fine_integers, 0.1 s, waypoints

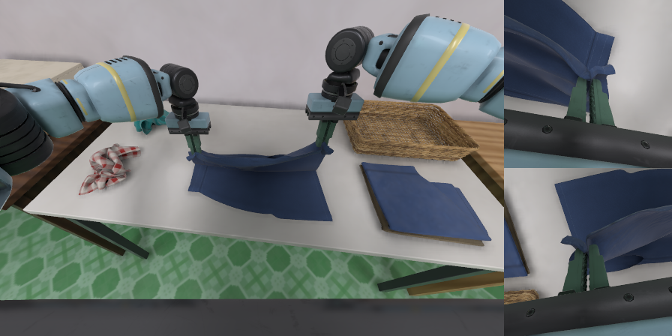R 555 -189 221, -14 -1 -99, 2 100 -1, 5. L 604 179 141, -13 1 -99, 1 100 1, 6. Base. Head 0 50. Camera 193 0 542, 64 0 -77, 0 -100 0
55491,-18924,22078,-349,-30023,139,531,60383,17857,14066,-191,-30092,-139,644,0,0,0,-15,8720

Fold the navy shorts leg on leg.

55447,-18963,22027,-354,-30026,141,543,60336,17916,14036,-183,-30101,-151,595,3307,-1,0,-50,8720
